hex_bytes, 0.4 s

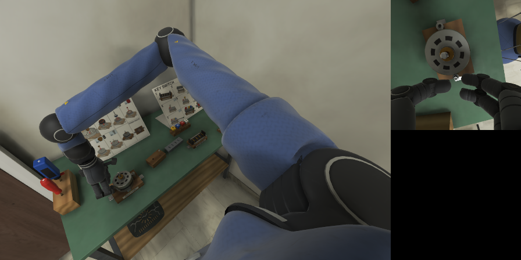R -392 668 334, 2 100 -1, 41 -2 -91, 16, tips 0 -20 159, 15 19 160, -15 18 160. Base. Camera 756, 0 69 73, 100 0 0

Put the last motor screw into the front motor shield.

9137FC50D99878450DE4A800800800800800800800800800800800800
